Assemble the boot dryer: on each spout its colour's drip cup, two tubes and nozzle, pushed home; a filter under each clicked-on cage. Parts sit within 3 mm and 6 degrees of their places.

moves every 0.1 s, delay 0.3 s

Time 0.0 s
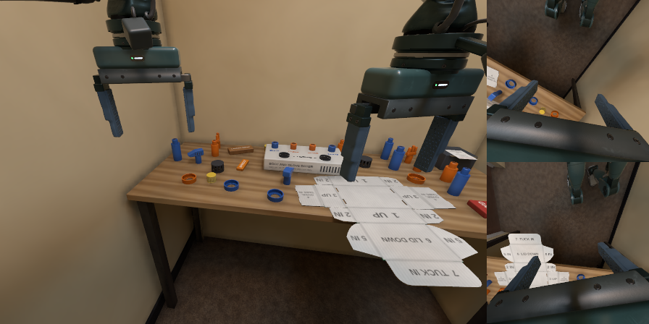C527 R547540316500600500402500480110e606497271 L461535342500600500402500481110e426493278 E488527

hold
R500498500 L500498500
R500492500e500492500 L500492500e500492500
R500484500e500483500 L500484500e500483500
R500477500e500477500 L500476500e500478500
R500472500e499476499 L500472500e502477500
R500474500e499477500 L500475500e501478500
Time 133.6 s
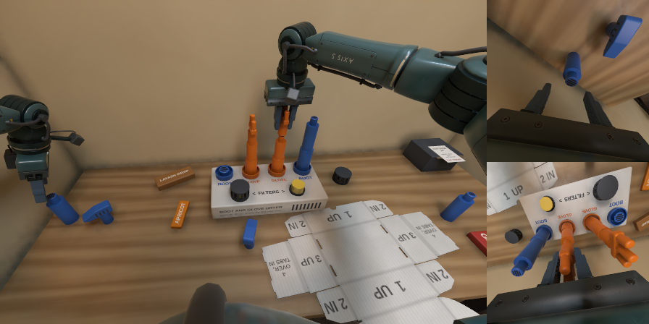C541 R525583381499599510401500489024e576533319 L368609345472594481556500417062e384537283 E492541

R500508500
R500509500
R500508500
R500505500
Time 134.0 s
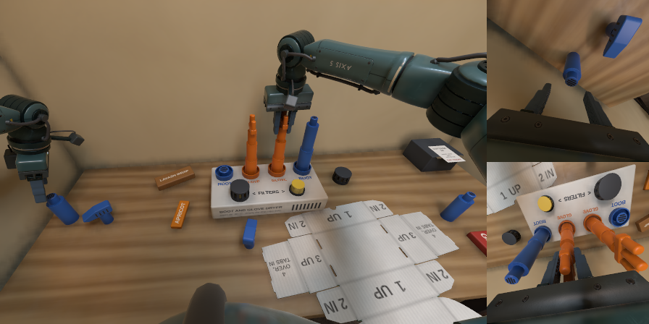C541 R525586381499599511401500489024e576535320 L368609345472594481556500417062e384537283 E492541

R501504500
R501504500
hold
R500504500500500500515
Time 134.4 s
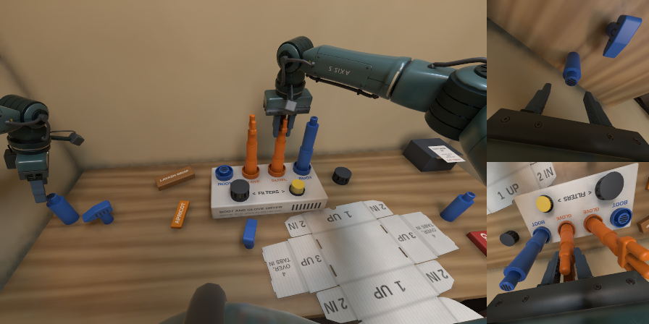C541 R525588381499599511401500489024e577536320 L368609345472594481556500417062e384537283 E492541

hold
hold
hold
R500498499
R500493500
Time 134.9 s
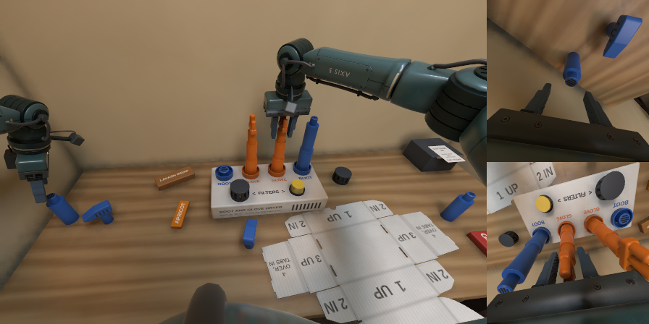C541 R525589381498599511401500489039e577536320 L368609345472594481556500417062e384537282 E492541

R500485501
R499476500
R499468500
R499459498
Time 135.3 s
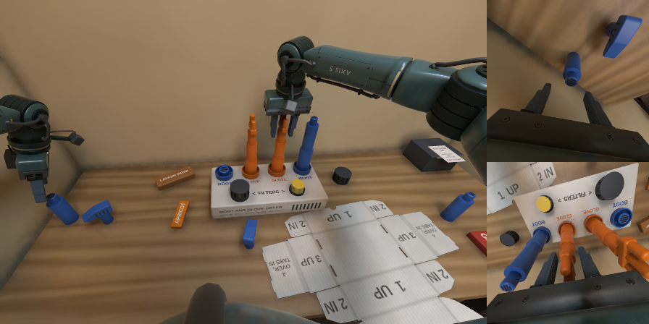C541 R525588381498599511401500489039e577536320 L368609345472594481556500417062e384537283 E492541

R497455494500501500500
R492463481499504500500e500479495
R486479468498506500500e506484494
R484502462498506500500
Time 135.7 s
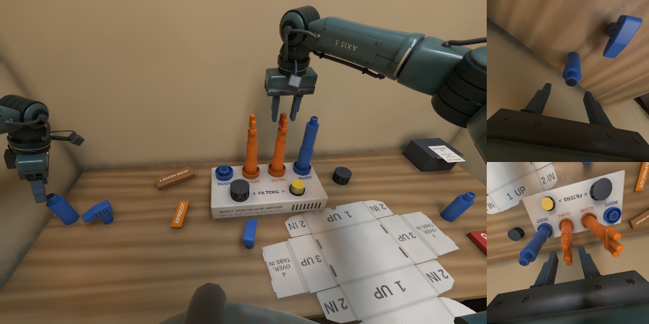C541 R524573380499599511401500489039e576530319 L368609345472594481556500417062e384537282 E492541

R484523461497507500511
R485537462497507500500
R485542464497506500500
R485543465498506500500
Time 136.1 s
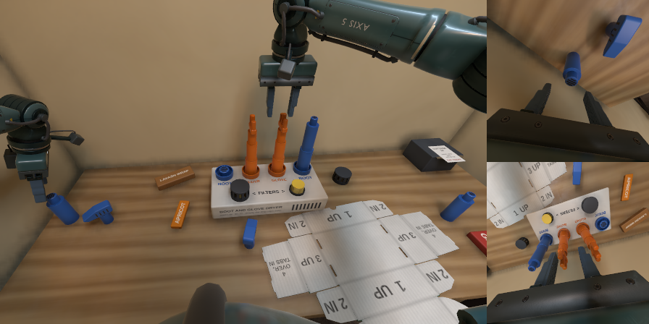C541 R519568367499600509400500497039e578524317 L368609345472594481556500417062e384537283 E492541

R485544465498506500500
R485544464498506500500
R485543465498506501500
R484544464498506501500
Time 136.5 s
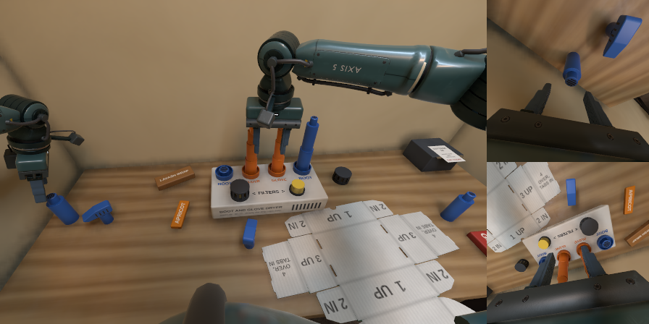C541 R513585352500600506400500507050e581530317 L368609345472594481556500417062e384537283 E492541

R485544465498506500500e489515505
R485541467498506500500e488517505
R487536470498505501500e489518504 L500500500
R490528477498503501500
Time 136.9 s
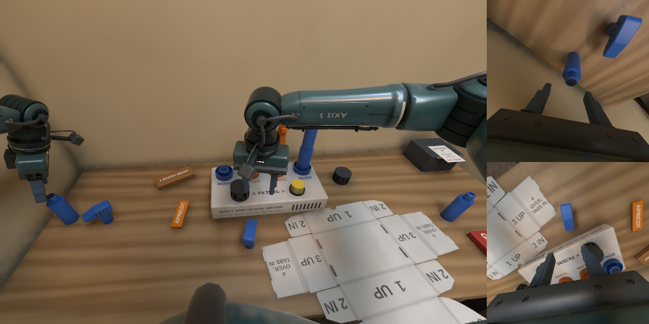C541 R506603337500600503401500515050e580538319 L368609345472594481556500417062e384537283 E492541

R495517486499502500500
R497507494
R499503498
hold
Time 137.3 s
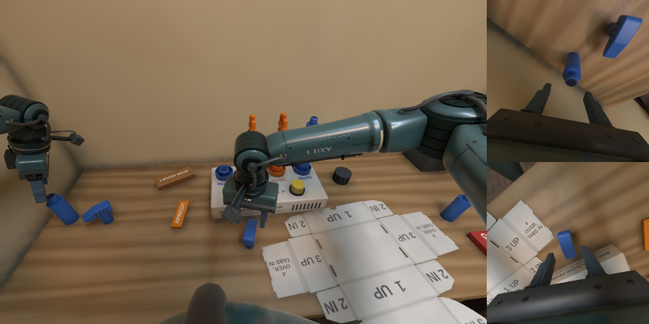C541 R502617326500600500402500521050e575545321 L368609345472594481556500417062e384537283 E492541

hold
hold
hold
R501499500
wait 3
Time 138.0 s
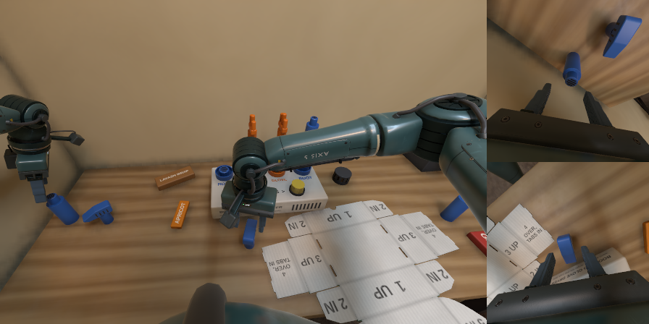C541 R501618325500600500402500522050e574546321 L368609345472594481556500417062e384537283 E492541

R501507500500499500500
R502514499500498500500
R502523499500498500500
R501527500
R500523500
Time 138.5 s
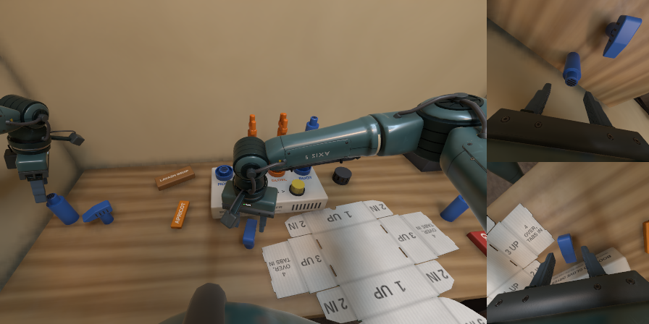C541 R502619325500600500402500522050e575546321 L368609345472594481556500417062e384537283 E492541

R500514500
R500506500
hold
hold
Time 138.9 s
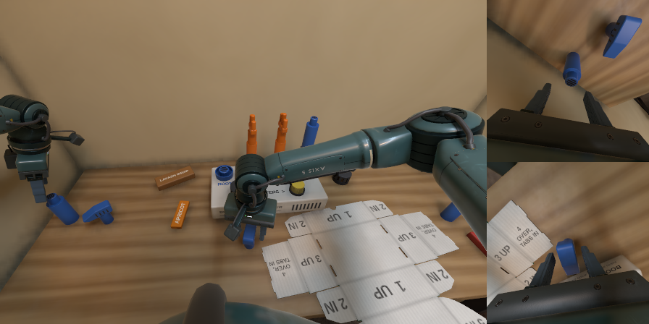C541 R502629324500600500402500520050e574552321 L368609345472594481556500417062e384537283 E492541

R500500500500500500473
hold
hold
hold
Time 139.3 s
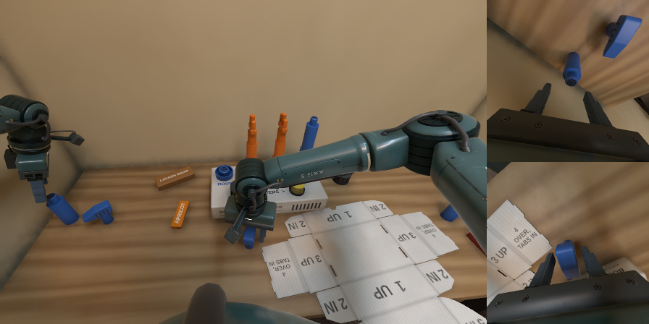C541 R502630324500600500402500520050e573552321 L368609345472594481556500417062e384537283 E492541

hold
R500500500500500500493
hold
hold
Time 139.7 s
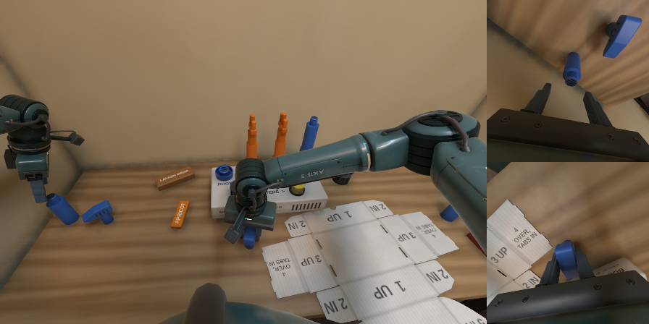C541 R502630324500600500402500520028e573552321 L368609345472594481556500417062e384537283 E492541

R501493500
R503484502
R510472507500499500500
R518464512500498500500
R526460517500497500500
R530461520500496500500
